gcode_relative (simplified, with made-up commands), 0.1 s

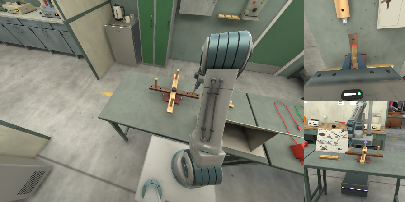R 581 -11 179, -1 0 -100, -100 0 1, 18. Base. Camera -6 169 727, 55 15 -82, 27 -96 0

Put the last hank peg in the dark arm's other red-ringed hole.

G91 G1 X-0.2 Y-0.3 Z-2.7 A0.0 B0.0 C0.0 S0.3
